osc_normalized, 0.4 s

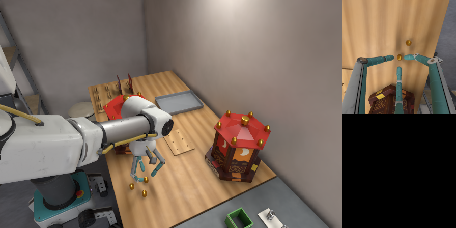R 387 -417 44, 0 1 -100, -87 50 0, 34, tips 0 -23 199, 20 12 200, -20 12 199. Camera 254 -837 674, 38 68 -63, 88 -48 1

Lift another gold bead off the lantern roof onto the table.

[0.059, 0.265, 0.527, 0.000, 0.000, 0.000, 0.54, 0.000, 0.000, 0.000, -0.003, -0.006, 0.001, 0.000, 0.000, 0.000]
